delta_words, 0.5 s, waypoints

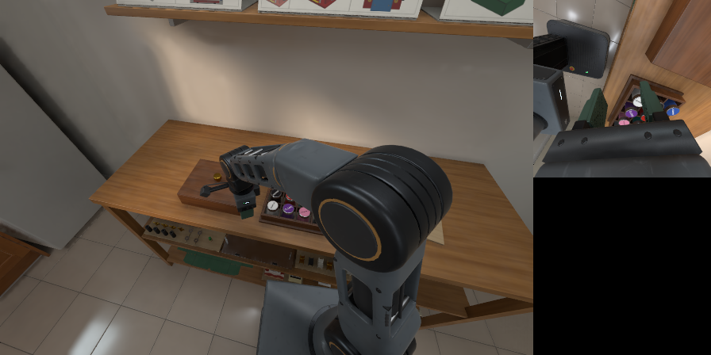R -69 527 346, 0 100 0, -32 0 95, 52. Base. Camera 1569, 0 75 66, 100 0 0

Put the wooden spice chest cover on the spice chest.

R left 15 up 19 away 22 tipaway 1 cw 7 B500500500
